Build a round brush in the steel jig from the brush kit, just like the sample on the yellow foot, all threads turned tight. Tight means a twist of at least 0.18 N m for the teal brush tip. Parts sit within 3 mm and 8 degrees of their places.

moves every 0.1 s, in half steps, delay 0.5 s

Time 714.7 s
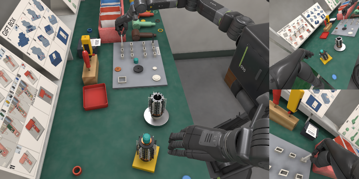C548 R476681532491600501401491509000t515538624i517551625m507543571r490540563l479539557e582635538 L537626311508598516589500454096t515512623i521394624m504394625r487393622l472396602e608632284

R541472391500516500500m500500497r500501498l500501498e498484496
R540470388500516500500
R542470389500516500500
R542472392498516499500m500501498r499501499l500501499
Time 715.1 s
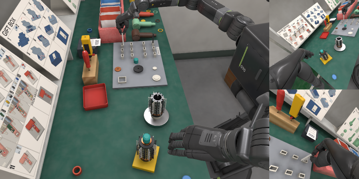C548 R479675523491600502401491514000t515539624i517552626m507543567r491539560l479539554e584633539 L537626311508598516589500454096t515512623i521394624m504394625r487393622l472396602e608632284

R541472391498516499500
R541472391500516497500
R541472391501514498500m500501499r500501499l500501499
R542472392501514498500e446462448
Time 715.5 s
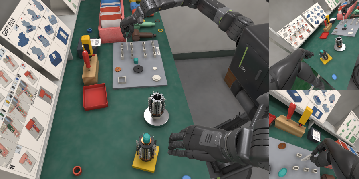C548 R487669502491600503403491524000t515539624i517552626m507543565r491540558l479540552e582630538 L537626310508598516589500454096t515512623i521394624m504394625r487393622l472396602e608632284

R542470392500516500500e445458440
R541470394498516499500r500502499e444458431
R541472391498516499500e443462423
R541472391498516499500e446460415
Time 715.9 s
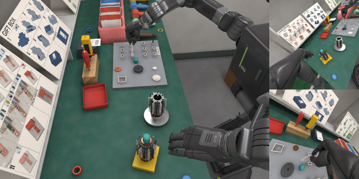C548 R494665483492600503406491533000t515539624i517552626m507544563r490541557l478541552e576627533 L537626310508598516589500454096t515512623i521394624m504394625r487393622l472396602e608632284

R542472392501516498500e453450406
R541472394501516498500e467430396
R542470392500516500500e485410389
R542470392500516500500e499404383
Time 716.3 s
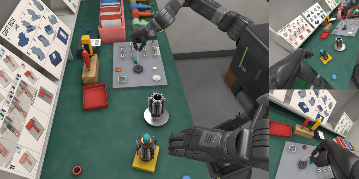C548 R502659462492600504410491543000t515539624i517552626m507545562r490543556l478542551e566620522 L537626310508598516589500454096t515512623i521394624m504394625r487393622l472396602e608632284

R543472395500514500500e513408378
R541472396498514499500e520422375
R540472398498516499500e527434376
R537472403498516499500e524458383
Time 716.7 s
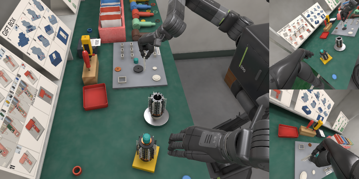C548 R510654440493600505416491553000t515539624i517552626m507545562r490543556l478542551e556609504 L537626310508598516589500454096t515512623i521394624m504394625r487393622l472396602e608632284

R533476415500512500500
R528482431500510500500t503512495
R522490454500508500500
R513496475
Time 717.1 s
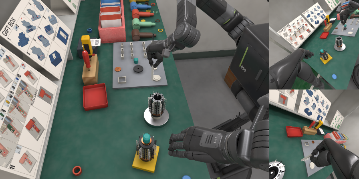C548 R518649418493600506422491561000t515539624i517552626m507545562r490543556l478542551e558591479 L537626310508598516589500454096t515512623i521394624m504394625r487393622l472396602e608632284

R507500490
R504502498
R503504500
R502506501
